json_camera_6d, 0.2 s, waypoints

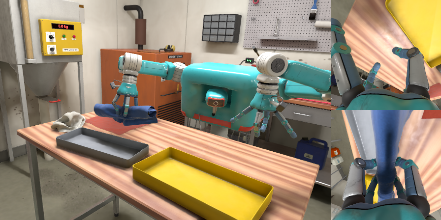R -169 14 998, -16 98 7, 96 14 26, 29, tips 0 -24 122, 21 0 122, 0 18 121, -21 0 121. L 306 67 778, -4 96 29, -62 20 -76, 43, tips 0 28 123, 96 0 108, 0 -28 123, -96 0 109. Base. Camera 450, 4 -96 -28
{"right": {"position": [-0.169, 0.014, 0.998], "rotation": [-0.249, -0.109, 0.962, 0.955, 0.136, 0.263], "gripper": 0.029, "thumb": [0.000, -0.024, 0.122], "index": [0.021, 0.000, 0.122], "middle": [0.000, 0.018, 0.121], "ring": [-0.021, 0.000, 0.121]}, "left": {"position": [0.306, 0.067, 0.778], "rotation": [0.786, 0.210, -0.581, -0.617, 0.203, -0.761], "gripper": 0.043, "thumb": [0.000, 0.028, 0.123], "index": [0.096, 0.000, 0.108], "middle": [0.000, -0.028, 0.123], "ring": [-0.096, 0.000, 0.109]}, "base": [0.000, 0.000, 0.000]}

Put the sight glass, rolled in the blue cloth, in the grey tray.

{"right": {"position": [-0.210, 0.026, 0.974], "rotation": [-0.256, -0.101, 0.961, 0.953, 0.143, 0.268], "gripper": 0.014, "thumb": [0.000, -0.006, 0.113], "index": [-0.007, 0.000, 0.107], "middle": [0.000, -0.005, 0.108], "ring": [0.003, 0.000, 0.108]}, "left": {"position": [0.306, 0.067, 0.778], "rotation": [0.786, 0.210, -0.581, -0.617, 0.203, -0.761], "gripper": 0.043, "thumb": [0.000, 0.028, 0.123], "index": [0.096, 0.000, 0.108], "middle": [0.000, -0.028, 0.123], "ring": [-0.097, 0.000, 0.109]}, "base": [0.000, 0.000, 0.001]}
